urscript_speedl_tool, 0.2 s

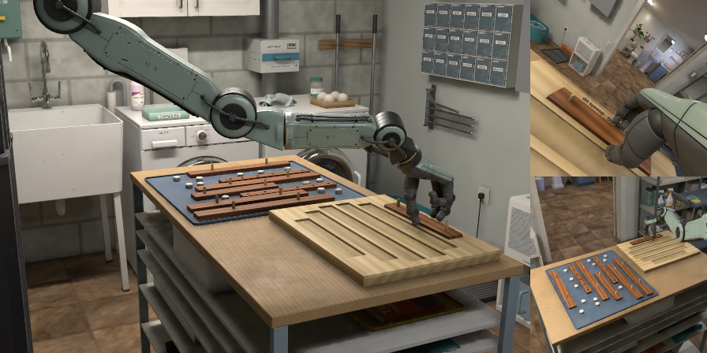R 388 519 1530, 7 100 2, 89 -7 45, 43, tips 20 25 149, 31 87 150, 8 87 150, -13 48 79. Base. Camera 568, 0 27 96, 100 0 0

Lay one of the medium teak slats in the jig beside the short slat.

speedl(in_tool([0.012, 0.001, -0.080, 0.00, 0.00, 0.00]), a=5)
rq_move(158)
set_thumb([0.000, 0.000, 0.000])
set_index([0.000, 0.000, 0.000])
set_middle([0.000, 0.000, 0.000])
set_ring([-0.001, -0.001, 0.005])
set_base([0.000, 0.000, 0.00])
